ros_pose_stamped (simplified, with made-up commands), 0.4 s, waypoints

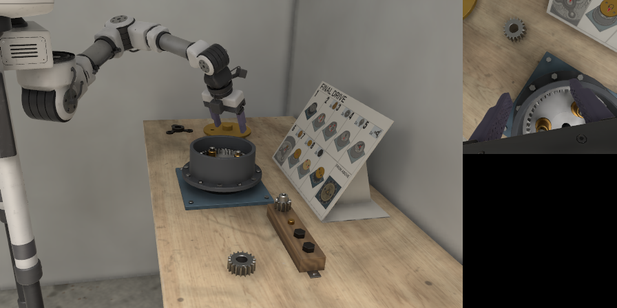R 712 -74 162, 38 19 -91, 45 -89 0, 78. Base. Camera 67 -1140 574, 48 79 -37, 86 -51 4
pose: {position: {x: 0.7115, y: -0.0742, z: 0.1616}, orientation: {x: -0.950, y: -0.225, z: -0.210, w: 0.049}}
gripper: {position: 0.0775}
base: {forward: 0.0000, left: 0.0000, turn_left: 0.000}

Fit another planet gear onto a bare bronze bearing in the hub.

pose: {position: {x: 0.8151, y: 0.0267, z: 0.0807}, orientation: {x: -0.949, y: -0.055, z: -0.310, w: 0.017}}
